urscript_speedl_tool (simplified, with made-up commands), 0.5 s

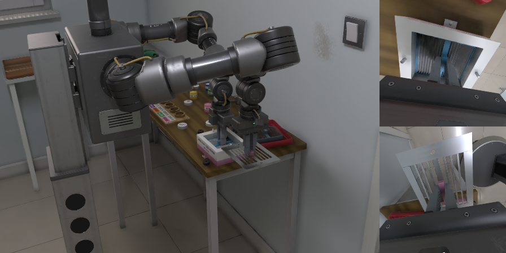R 161 708 1281, 0 100 0, -91 0 -42, 11. L 80 761 1459, 0 100 0, 42 0 -91, 10. Base. Camera 1592, -2 43 90, 100 5 0

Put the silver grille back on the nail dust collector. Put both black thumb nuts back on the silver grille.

right: speedl(in_tool([0.000, 0.000, 0.000, 0.00, 0.00, 0.00]), a=5)
right: rq_move(237)
left: speedl(in_tool([0.001, 0.000, -0.001, 0.00, 0.00, 0.00]), a=5)
left: rq_move(171)
set_base([0.000, 0.000, 0.000])
